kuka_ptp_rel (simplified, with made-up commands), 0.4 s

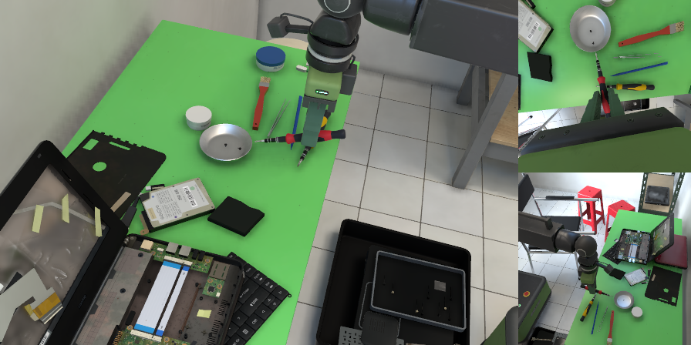R joints 6 222 0 -88 -12, 797 -79 67, 4 0 -100, 10 -99 0, 18. Torso joints 543. Camera 737 583 674, 14 -67 -73, -96 -27 6

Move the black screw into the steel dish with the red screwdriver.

PTP_REL {A1 0.06, A2 -5.5, A3 0.26, A4 0.98, A5 -0.06}
GRIP(16.3)
